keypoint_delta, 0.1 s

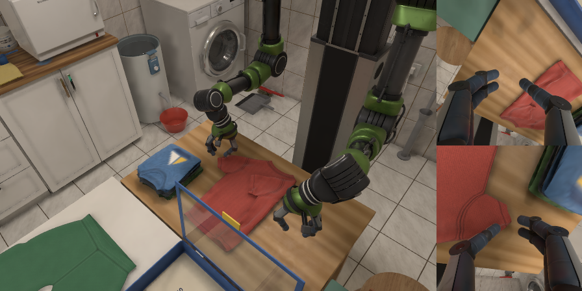R -40 848 832, -19 98 4, -96 -19 22, 28, tips 0 -23 145, 12 22 146, -12 22 146. L 162 749 446, -2 100 0, -98 -2 17, 33, tips 0 25 145, 12 -25 147, -12 -25 147. Base. Camera 909, -4 70 71, 100 5 0

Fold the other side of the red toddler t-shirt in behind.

R493507500528497491537510497t500502499i500499500m500499500 L507499498499500499509498500t500500500i500500499m500500499 B500500500
